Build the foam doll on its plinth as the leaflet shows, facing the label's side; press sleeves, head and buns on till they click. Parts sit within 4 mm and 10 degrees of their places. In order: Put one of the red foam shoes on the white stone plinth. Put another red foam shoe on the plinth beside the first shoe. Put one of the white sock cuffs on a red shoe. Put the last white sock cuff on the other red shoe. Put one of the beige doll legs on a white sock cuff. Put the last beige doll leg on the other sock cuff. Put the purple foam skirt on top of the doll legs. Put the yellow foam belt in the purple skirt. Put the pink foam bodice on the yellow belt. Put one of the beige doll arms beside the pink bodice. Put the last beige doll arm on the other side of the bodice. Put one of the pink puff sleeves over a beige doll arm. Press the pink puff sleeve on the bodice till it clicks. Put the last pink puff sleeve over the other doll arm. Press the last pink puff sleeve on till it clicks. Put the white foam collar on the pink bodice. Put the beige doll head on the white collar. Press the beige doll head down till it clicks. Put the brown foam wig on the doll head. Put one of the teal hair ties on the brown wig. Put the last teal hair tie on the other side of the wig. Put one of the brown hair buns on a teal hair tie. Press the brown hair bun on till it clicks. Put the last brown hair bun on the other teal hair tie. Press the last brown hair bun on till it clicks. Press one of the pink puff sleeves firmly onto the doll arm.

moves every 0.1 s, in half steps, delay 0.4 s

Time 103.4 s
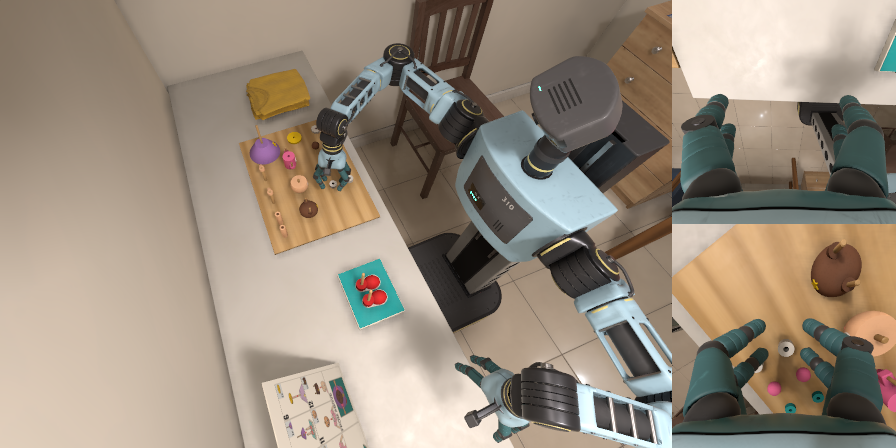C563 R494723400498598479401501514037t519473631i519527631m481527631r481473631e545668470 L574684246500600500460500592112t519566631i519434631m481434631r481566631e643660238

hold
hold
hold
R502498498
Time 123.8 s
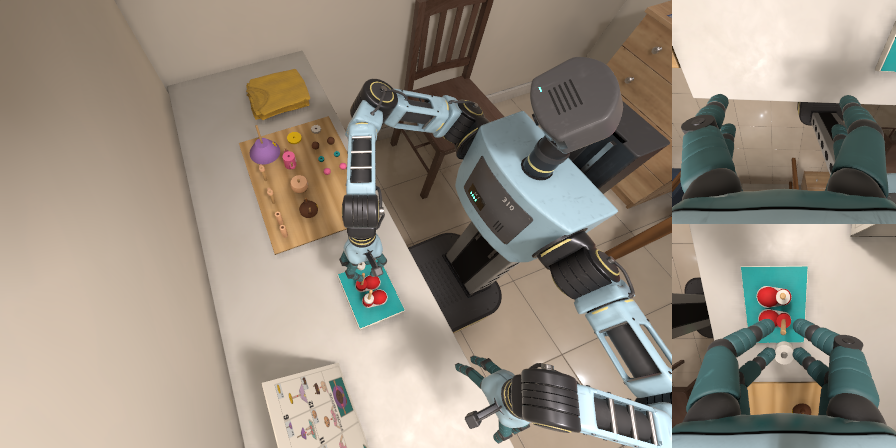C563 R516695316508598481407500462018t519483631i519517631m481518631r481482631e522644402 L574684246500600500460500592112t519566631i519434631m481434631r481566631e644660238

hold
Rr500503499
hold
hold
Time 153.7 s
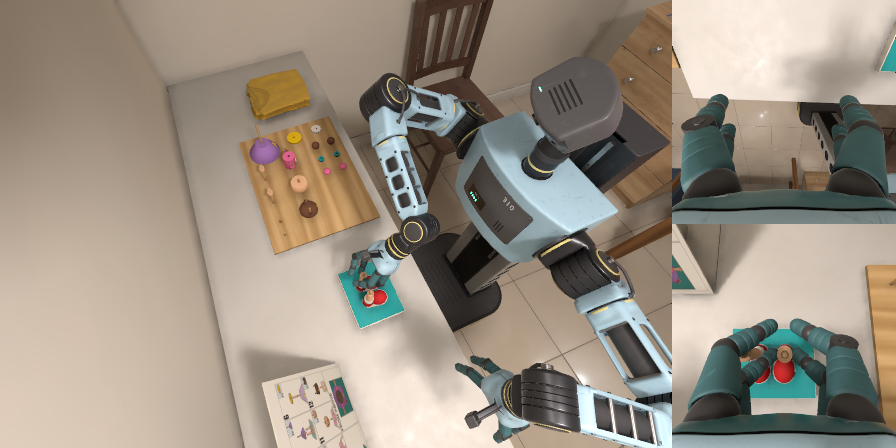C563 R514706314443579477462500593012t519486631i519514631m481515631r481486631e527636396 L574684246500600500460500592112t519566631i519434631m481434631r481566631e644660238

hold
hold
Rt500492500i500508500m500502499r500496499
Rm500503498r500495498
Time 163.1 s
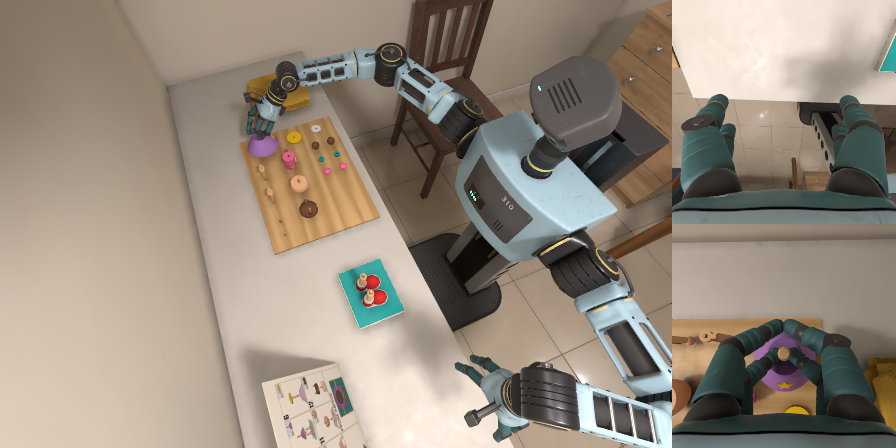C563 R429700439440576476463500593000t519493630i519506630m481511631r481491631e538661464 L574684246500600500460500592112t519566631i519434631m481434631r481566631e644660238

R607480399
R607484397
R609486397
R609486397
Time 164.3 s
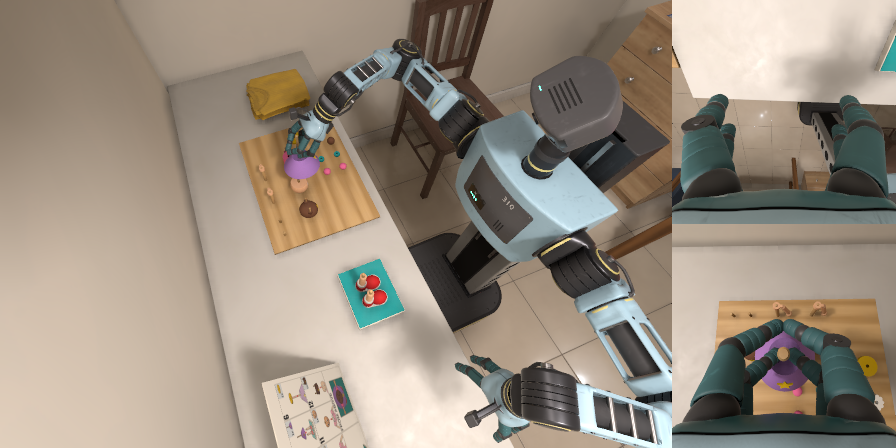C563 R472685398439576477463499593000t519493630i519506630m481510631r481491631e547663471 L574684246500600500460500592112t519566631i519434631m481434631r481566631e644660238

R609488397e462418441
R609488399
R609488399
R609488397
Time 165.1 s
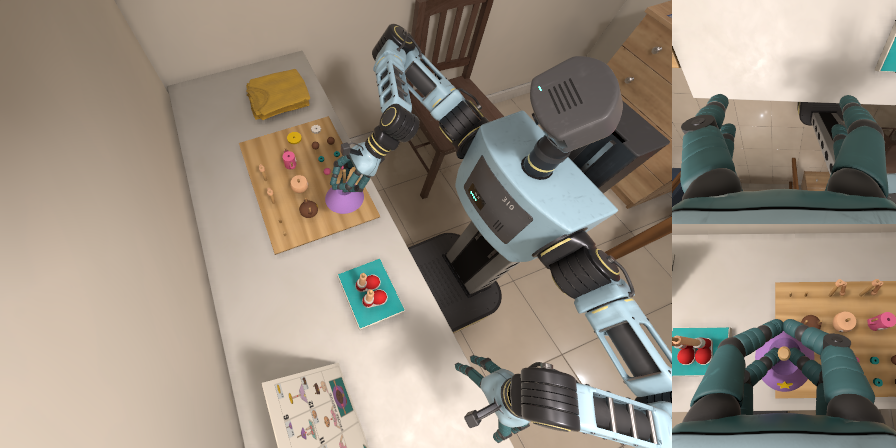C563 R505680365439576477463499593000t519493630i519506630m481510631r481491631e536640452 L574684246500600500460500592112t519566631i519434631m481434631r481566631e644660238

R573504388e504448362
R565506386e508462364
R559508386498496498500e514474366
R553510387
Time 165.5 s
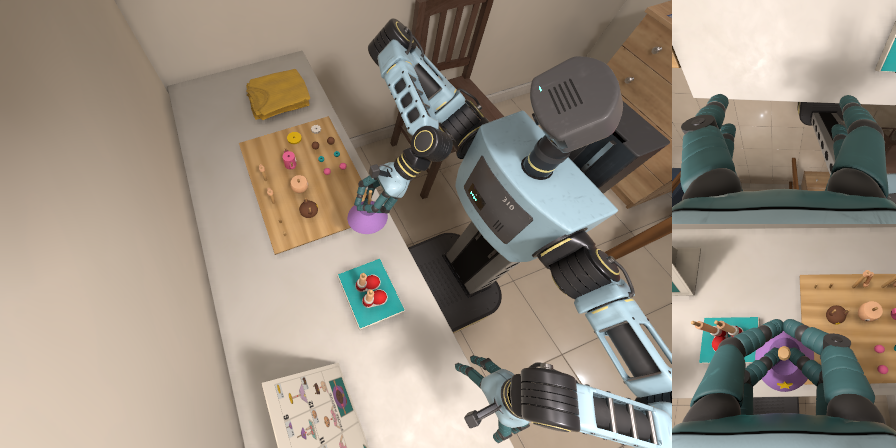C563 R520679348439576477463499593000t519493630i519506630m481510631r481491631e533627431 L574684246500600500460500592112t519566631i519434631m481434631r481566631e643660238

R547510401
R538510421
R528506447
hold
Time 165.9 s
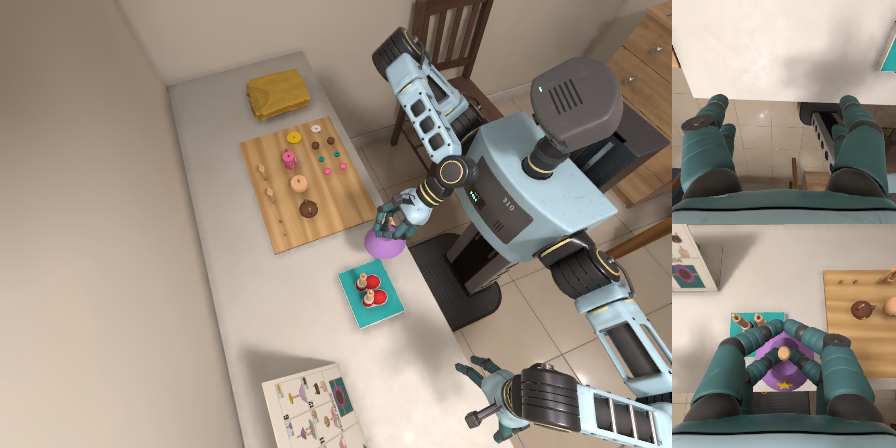C563 R530679330440576477463499593000t519493630i519506630m481510631r481491631e535622410 L574684246500600500460500592112t519566631i519434631m481434631r481566631e643660238

R508502488
hold
hold
hold
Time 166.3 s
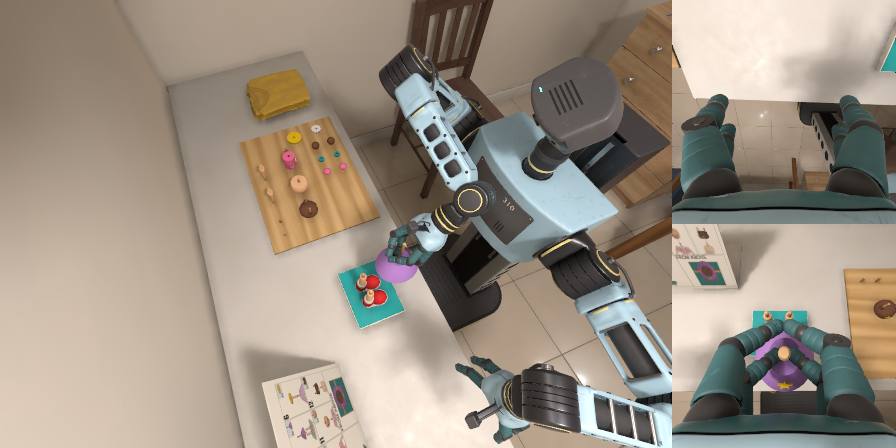C563 R535680317440577476462499593000t519493630i519506630m481510631r481491631e538621399 L574684246500600500460500592112t519566631i519434631m481434631r481566631e643660238

hold
hold
R500498506
hold
R500498506
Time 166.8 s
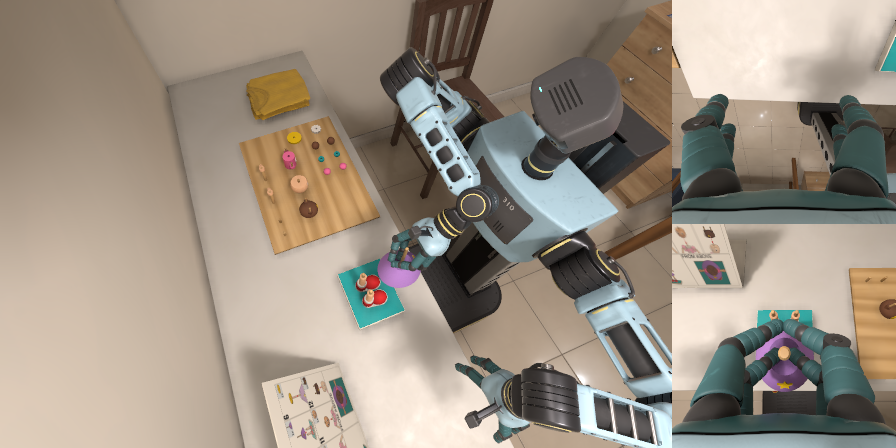C563 R536681316440577475462500592000t519493630i519506630m481510631r481491631e538622398 L574684246500600500460500592112t519566631i519434631m481434631r481566631e643660238

hold
hold
hold
hold
hold
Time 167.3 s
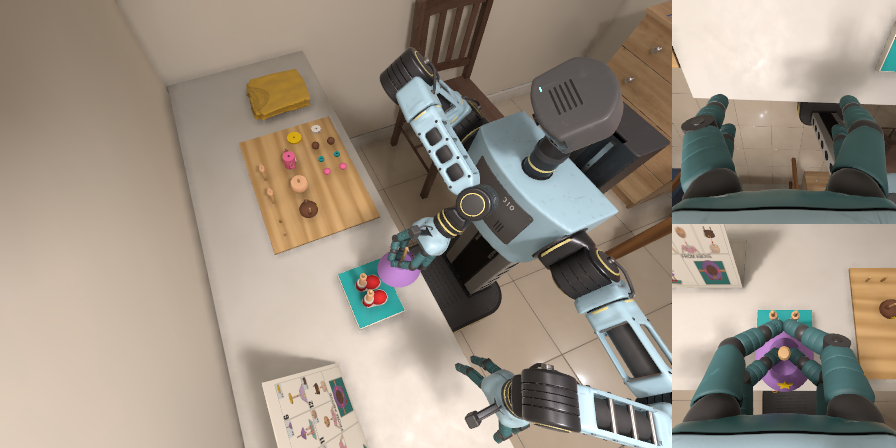C563 R535681317441577475462500592000t519493630i519506630m481510631r481491631e538622398 L574684246500600500460500592112t519566631i519434631m481434631r481566631e644660238

hold
R486500498
R468502489
R447504480
R433504474
R423504470
R423504470
R433504474
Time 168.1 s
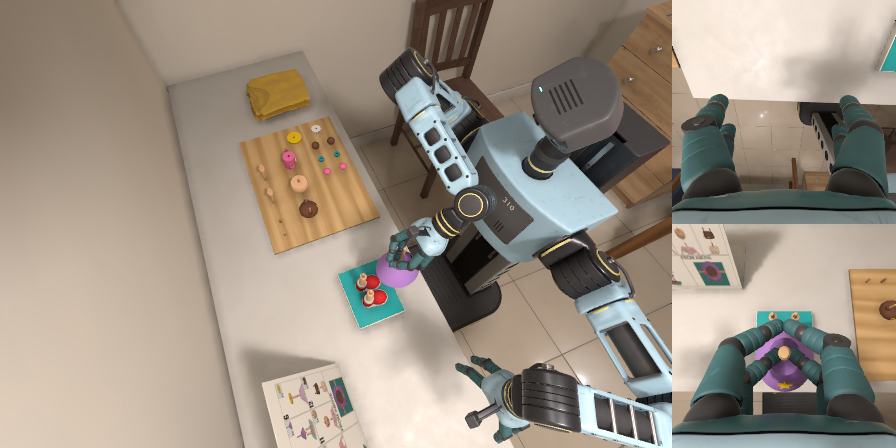C563 R533681315441577475462500592000t519493630i519506630m481510631r481491631e537623398 L574684246500600500460500592112t519566631i519434631m481434631r481566631e643660238

R449504481
R468504489
R484504496
R494508500
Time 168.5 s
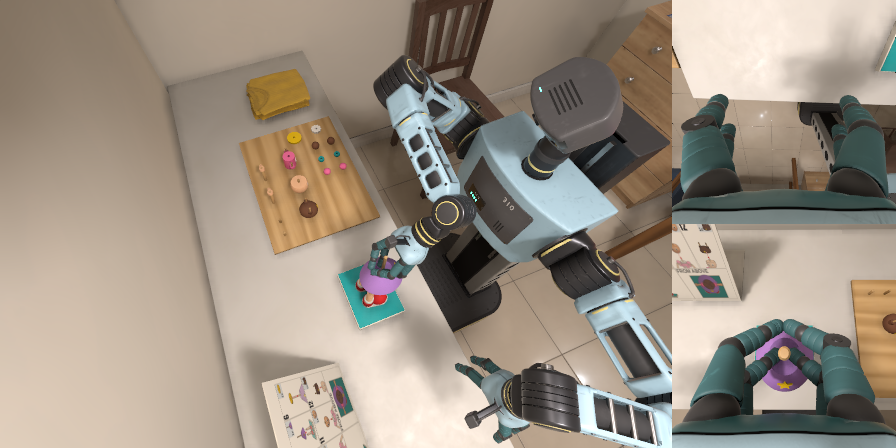C563 R521682310441577476462500592000t519493630i519506630m481510631r481491631e534627397 L574684246500600500460500592112t519566631i519434631m481434631r481566631e644660238

R500512502e502498496
R502514502
R502516502
R502518502
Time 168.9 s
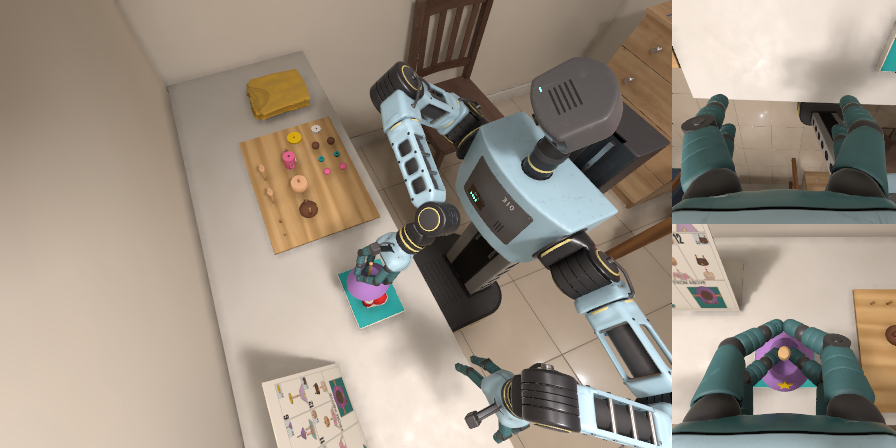C563 R515683308441577476462500592000t519493630i519506630m481510631r481491631e533628396 L574684246500600500460500592112t519566631i519434631m481434631r481566631e644660238

R502522504
R500526504m500496499
R498526504
R498524504
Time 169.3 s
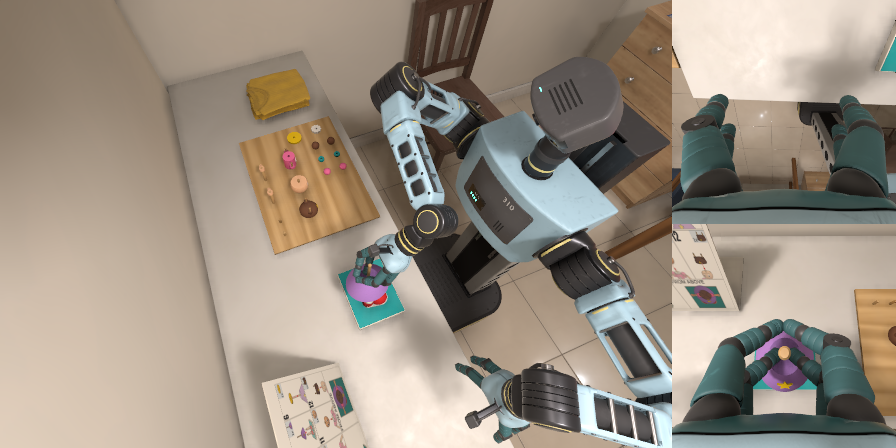C563 R516685308440576475462500592000t519493630i519506630m481510630r481490631e533628395 L574684246500600500460500592112t519566631i519434631m481434631r481566631e644660238

R498522504
Rr500506498
hold
hold
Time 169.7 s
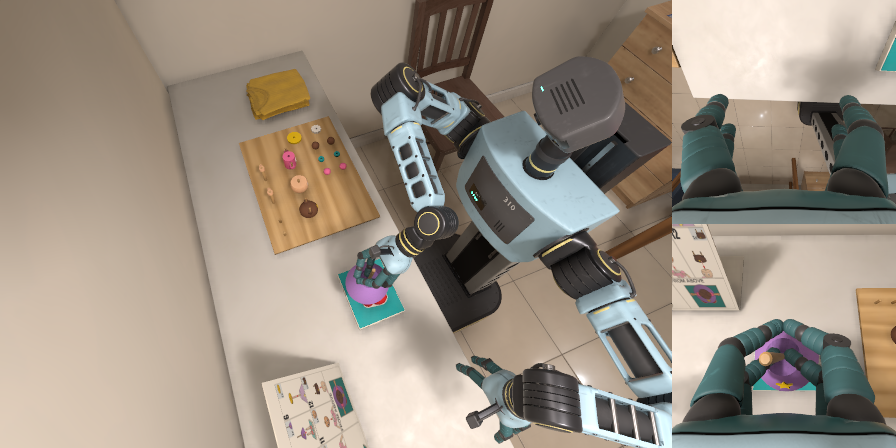C563 R516688308441577476462500592000t519493630i519506630m481509630r481489631e532629395 L574684246500600500460500592112t519566631i519434631m481434631r481566631e643660238

hold
hold
Rt500501500i500499499m500498499r500504498
Rt500496500i500504500m500502500r500499499
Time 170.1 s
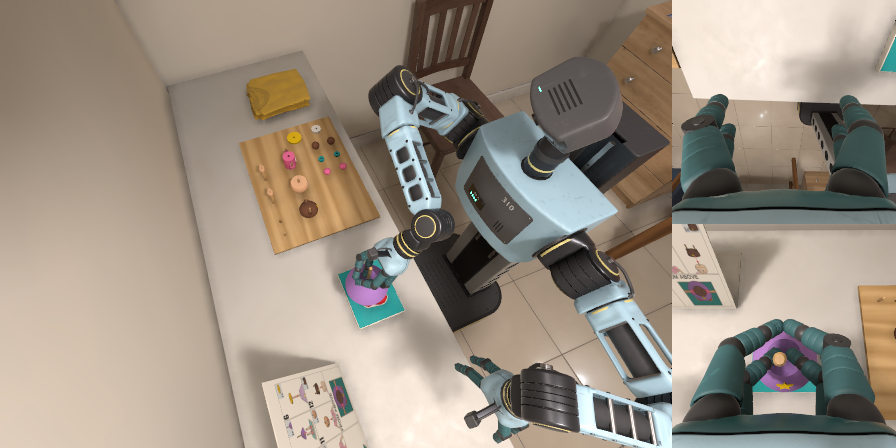C563 R515689308441577475462500592000t519493630i519506630m481509630r481490631e532629395 L574684246500600500460500592112t519566631i519434631m481434631r481566631e644660238

Rt500490501i500510501m500508501r500493500
Rt500489501i500512501m500509501r500491500
Rm500508501
Rt500496500
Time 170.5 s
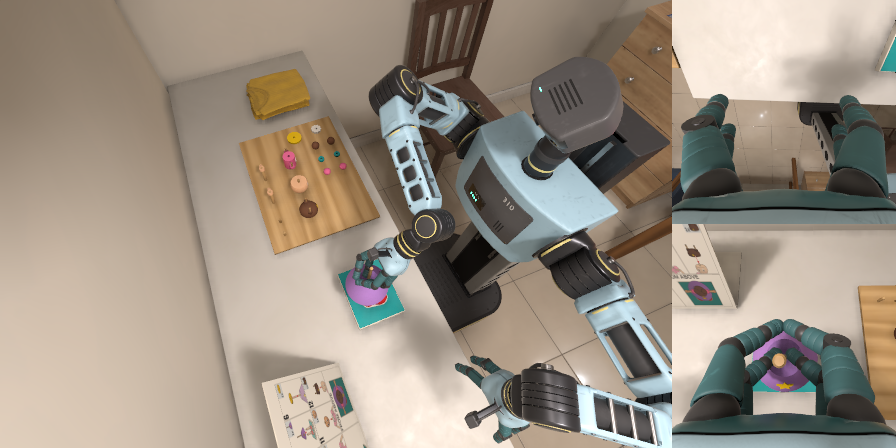C563 R515689308441577475462500592000t519493630i519507630m481510630r481490631e532629395 L574684246500600500460500592112t519566631i519434631m481434631r481566631e644660238

Rm500502500
hold
R502490504
R502472504
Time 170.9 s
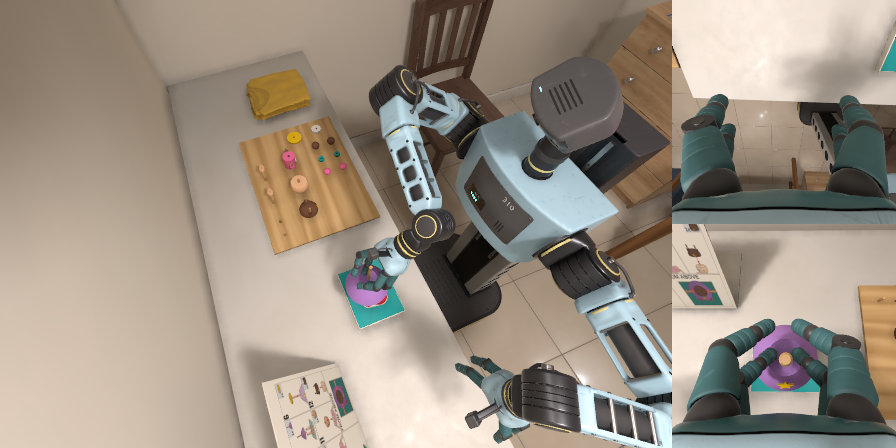C563 R515689308441577475462500592019t519482631i519518631m481518632r481482631e532629395 L574684246500600500460500592112t519566631i519434631m481434631r481566631e644660238

R500442502
R500408502
R498384508
R495374520
R485392548
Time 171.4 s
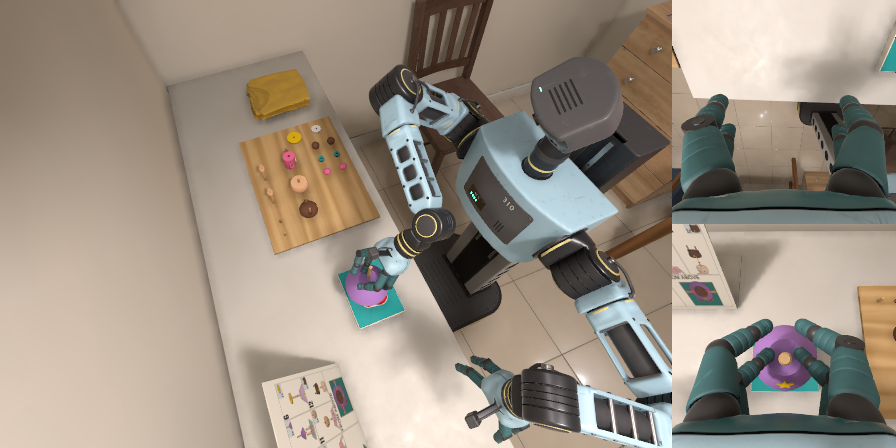C563 R515687308441577475462500592022t519481631i519519631m481519631r481481631e533628395 L574684246500600500460500592112t519566631i519434631m481434631r481566631e644660238

R470430583
R457468613t500499500r500499500e487500610
R448496629500500502500e482512626
R446512635t500498500i500502500m500502500r500498500e486526634
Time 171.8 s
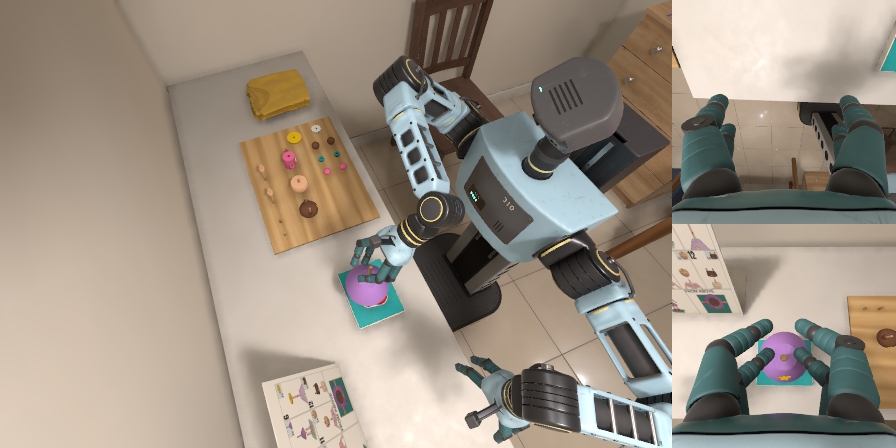C563 R515669309441577475462500592022t519481631i519519631m481519631r481481631e535624400 L574684246500600500460500592112t519566631i519434631m481434631r481566631e644660238

R448524635500498504500e488540636
R448534635500496504500t500497500i500503500m500503500r500497500e494552638
R450540633498494506500e502564638
R450546633498494506500t500497500i500504500m500504500r500496500e512576636
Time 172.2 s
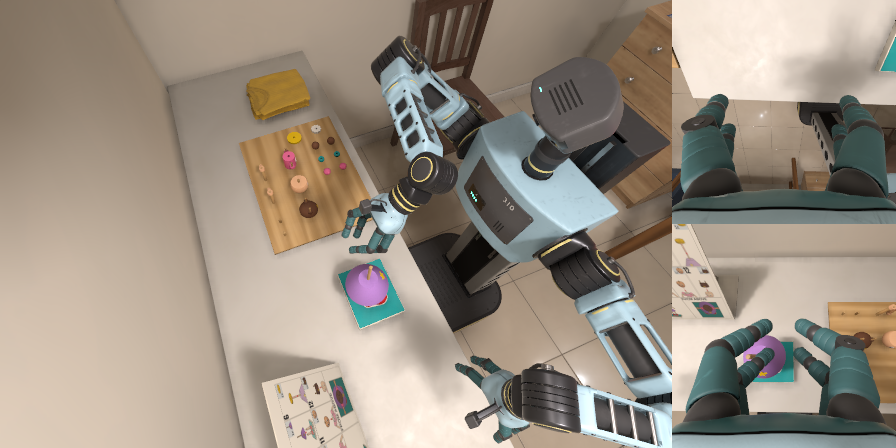C563 R508664326440576475461500592023t519480631i519519631m481519631r481480631e533625419 L574684246500600500460500592112t519566631i519434631m481434631r481566631e644660238

R452550631498494506500e522586633
R452550631498494506500t500496500i500504500m500504500r500496500e534596627
R452550629498494506500t500497500
R452550629498494508500t500496500i500504500m500504499r500496500
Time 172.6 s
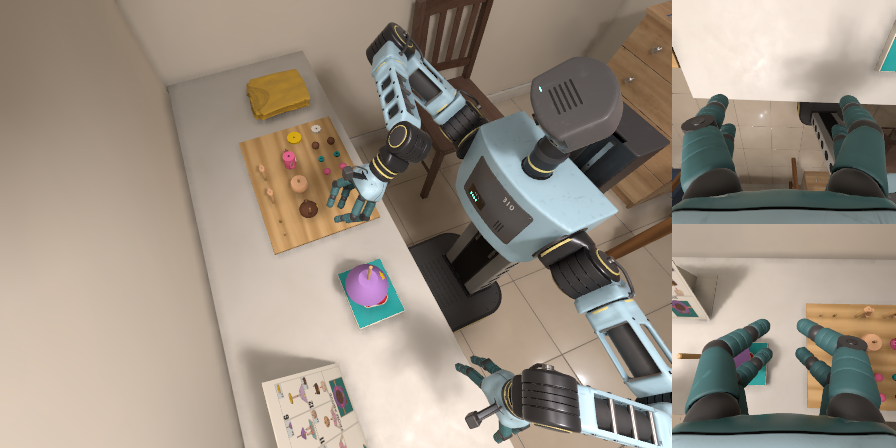C563 R500668347439574472459500591028t519477631i519522631m481522632r481478631e533634441 L574684246500600500460500592112t519566631i519434631m481434631r481566631e644660238

R452550627498492508500
R452550629498492508500t500497500i500504500m500504500r500496500
R452550629498494508500
R452548629498494508500t500496500i500504500m500504500r500496500
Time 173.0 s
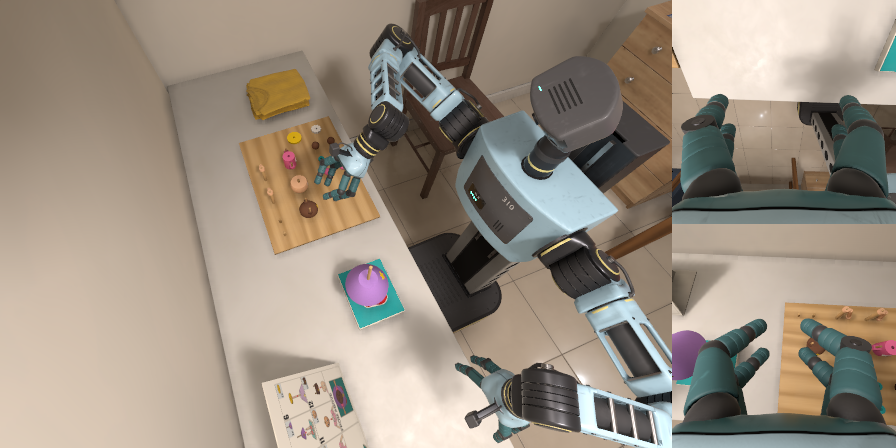C563 R490677369437571468455501589037t519473631i519526631m481526631r481473631e539650462 L574684246500600500460500592112t519566631i519434631m481434631r481566631e644660238

R452550629496494506500e591598543
R452548629496494506500t500496500i500504500m500504500r500496500e587588530
R452548629496494508500e578578518
R452548627498494508500t500496500i500504500m500504500r500496500e566564510
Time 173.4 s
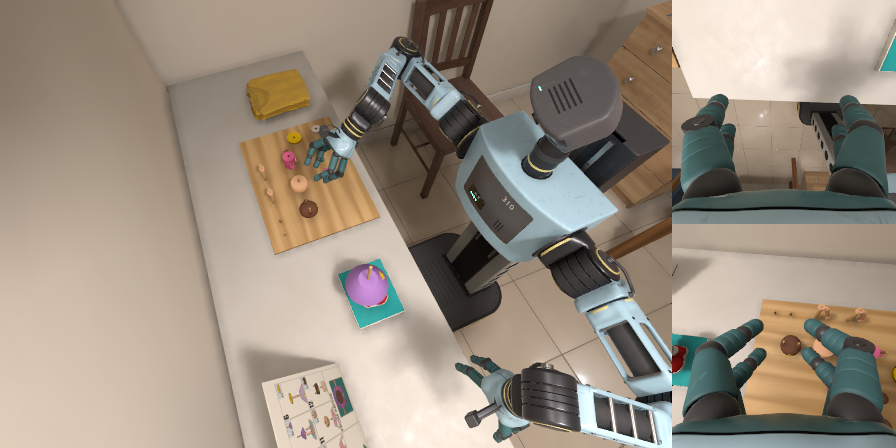C563 R483684387436568464451500587042t519471631i519529631m481529631r481470631e552669474 L574684246500600500460500592112t519566631i519434631m481434631r481566631e644660238

R452550627498492508500
R452550629496492508500t500496500i500504500m500504500r500496500
R452548629496492508500e532532499
R452548629496494508500t500497500i500504500m500504500r500496500e518526497
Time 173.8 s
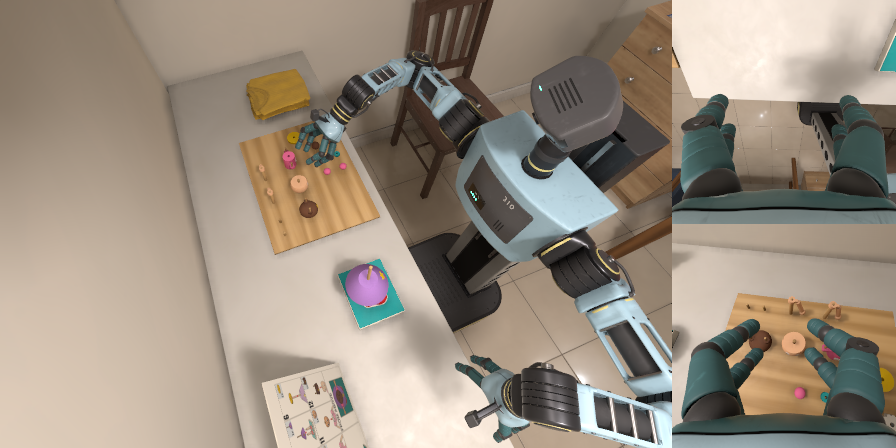C563 R476692407435565459447501585050t519467631i519533631m481533631r481467631e566682479 L574684246500600500460500592112t519566631i519434631m481434631r481566631e644660238

R452550627498494508500e506518496
R455558621498496508500t500497500i500504500m500503500r500497500e498512496
R459566611498496506500e492508496
R463574595i500502500e484510494
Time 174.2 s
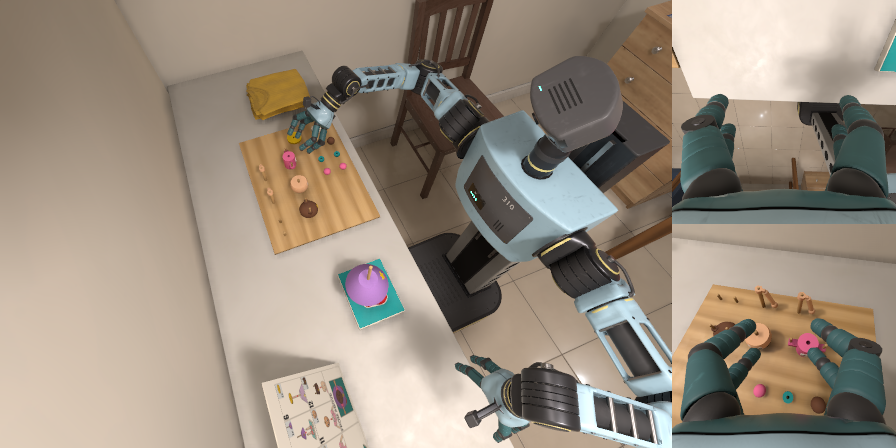C563 R468700427435561455443501582058t519463631i519536631m481537631r481463631e572688479 L574684246500600500460500592112t519566631i519434631m481434631r481566631e643660238

R470582579
R476580561500500502500
R485568544
R491546528
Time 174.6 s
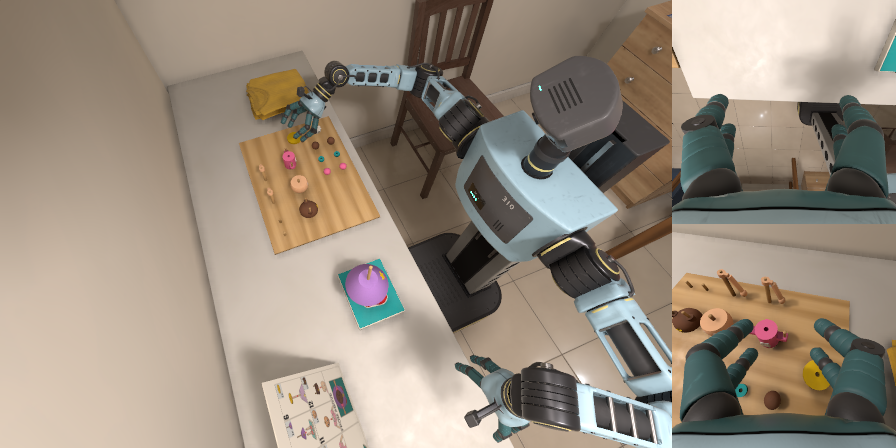C563 R460709446435558451440501580064t519460631i519540631m481540631r481460631e571690478 L574684246500600500460500592112t519566631i519434631m481434631r481566631e644660238

R498526516
hold
hold
hold
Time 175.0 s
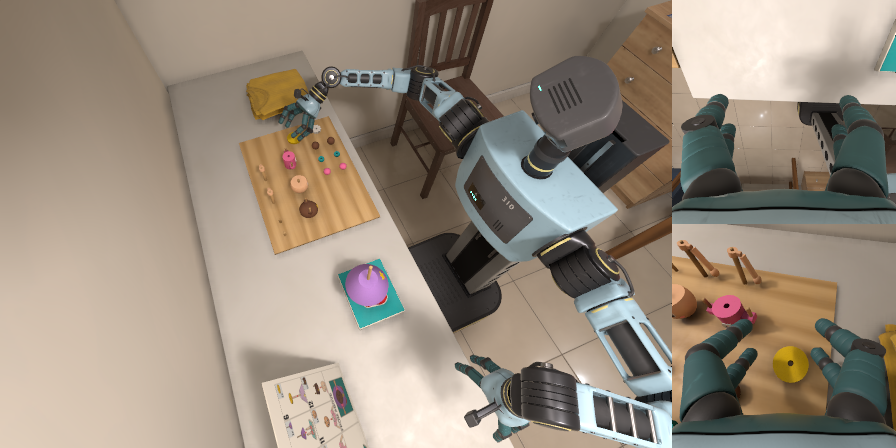C563 R456721455435557450440501580065t519460631i519540631m481540631r481460631e568691477 L574684246500600500460500592112t519566631i519434631m481434631r481566631e643660238

hold
hold
hold
R502496498
